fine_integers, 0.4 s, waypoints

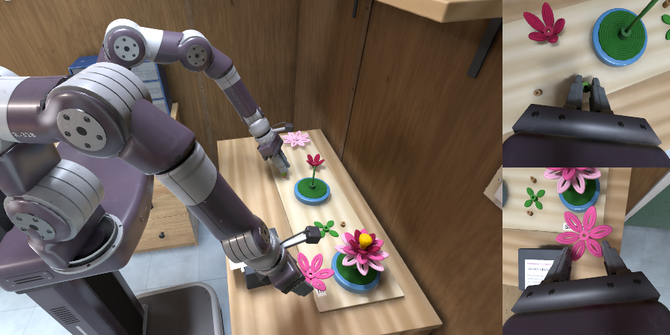R 450 -264 131, 47 10 -87, 21 -98 0, 57. L 560 182 58, 43 -27 -86, -53 -85 0, 18. Base. Camera 314 -562 699, 13 76 -63, 98 -21 -5
45023,-26419,13079,-29752,-3108,-7695,5703,56008,18192,5796,27832,-7923,7661,1804,0,0,0

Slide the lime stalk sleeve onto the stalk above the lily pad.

44998,-26451,13094,-29749,-3108,-7701,5110,61219,9899,16906,28318,-6945,7778,1022,23,0,0
